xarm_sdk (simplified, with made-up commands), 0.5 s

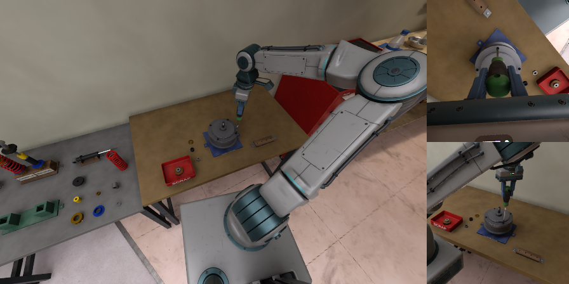R 487 -99 280, -1 0 -100, -85 53 1, 31. Base. Head -12 55. Camera -6 134 796, 55 -12 -82, -22 -98 0
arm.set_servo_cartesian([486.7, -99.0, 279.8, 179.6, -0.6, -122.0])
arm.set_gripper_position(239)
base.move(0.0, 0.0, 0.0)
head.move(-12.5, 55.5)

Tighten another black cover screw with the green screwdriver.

arm.set_servo_cartesian([487.1, -100.5, 278.7, 180.5, -0.4, -52.4])
arm.set_gripper_position(167)
head.move(-12.4, 55.5)
